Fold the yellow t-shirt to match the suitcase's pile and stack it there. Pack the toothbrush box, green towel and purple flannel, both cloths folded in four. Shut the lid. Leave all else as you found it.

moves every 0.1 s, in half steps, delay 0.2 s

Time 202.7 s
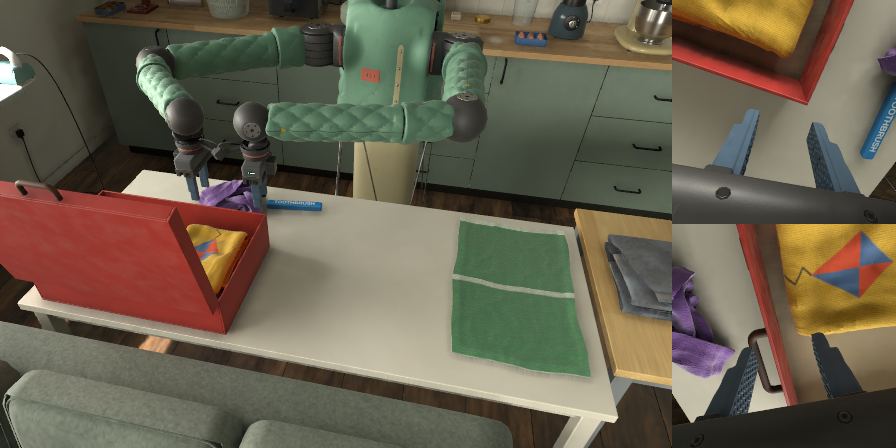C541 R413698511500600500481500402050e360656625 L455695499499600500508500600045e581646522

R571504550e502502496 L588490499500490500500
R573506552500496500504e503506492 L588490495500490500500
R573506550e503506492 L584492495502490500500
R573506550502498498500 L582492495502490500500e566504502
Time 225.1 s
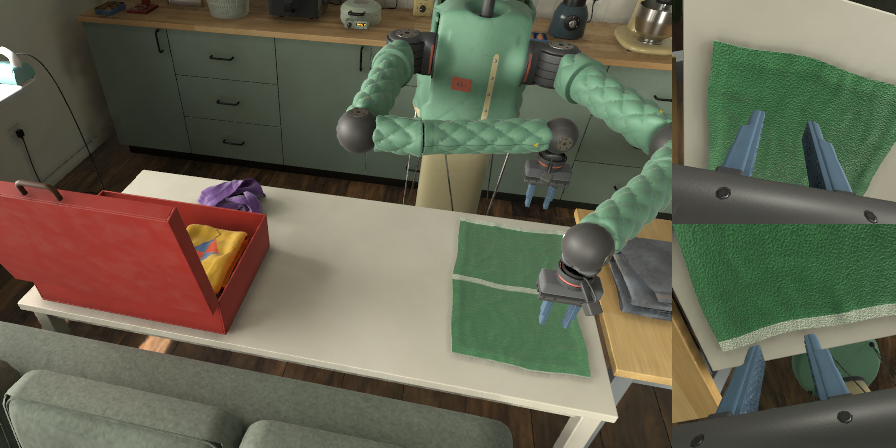C541 R641714520500600500402500520037e517664538 L619714417500600500402499520036e706657510

B499522500
B499515500
L496494504 B500507500
hold
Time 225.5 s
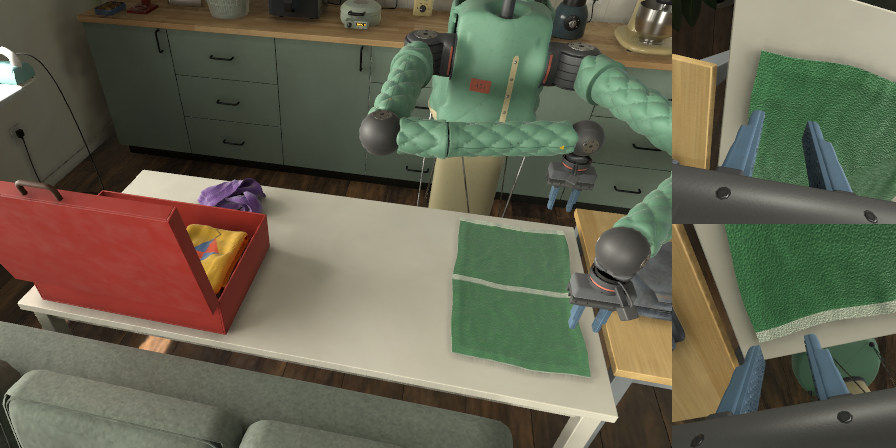C541 R654714518499600500402499520037e530664536 L633714415499600500402499520036e720657508

hold
hold
hold
R504506500 L504506502
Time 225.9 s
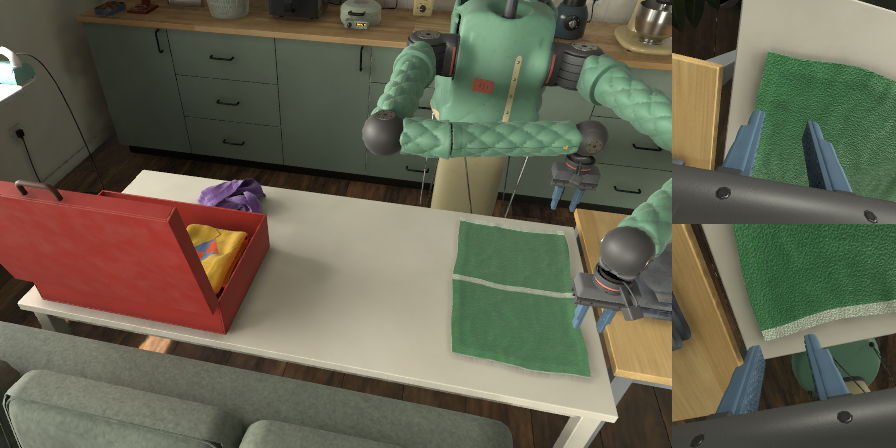C541 R655714517500600500402500520037e532664535 L634714415500600500402500520036e722657507

R504516498 L502516500
R506530496 L504530498
R508540494 L504538496
R506552496 L504552498
